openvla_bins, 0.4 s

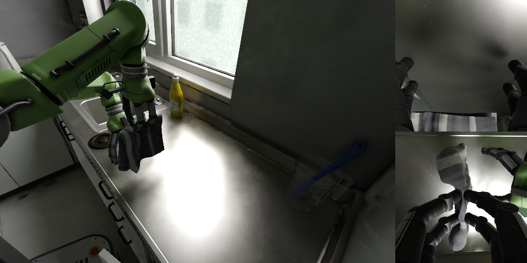R -167 -23 541, -9 78 62, -70 -49 51, 1, tips 19 -6 147, 18 11 147, -18 10 147, -18 -6 147. L -244 74 691, 29 92 26, 70 -39 60, 126, tips 18 72 147, 18 -72 146, -18 -72 146, -18 72 146. Camera 513, 5 -81 -59

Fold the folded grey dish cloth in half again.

139 128 128 125 150 140 0 128 128 128 128 128 128 128 128 128 128 128 128 130 126 131 128 128 128 255 128 128 128 128 128 128 128 128 128 128 128 128
